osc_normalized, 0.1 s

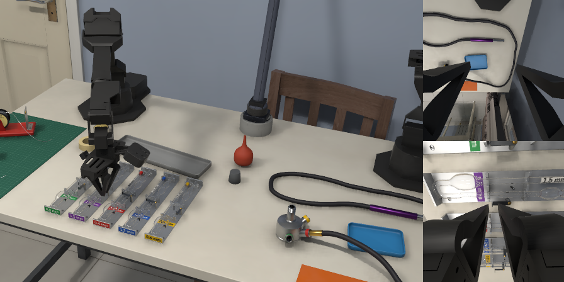R 515 -233 32, 1 0 -100, -100 -3 -1, 13. L 300 472 321, -3 7 -100, -3 100 7, 66. Camera 1476 369 807, -82 -29 -49, -35 94 4

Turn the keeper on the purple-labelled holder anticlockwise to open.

[-0.004, -0.002, 0.033, 0.002, 0.000, -0.124, 0.03, 0.000, 0.000, 0.000, 0.000, 0.000, 0.000, -1.00]
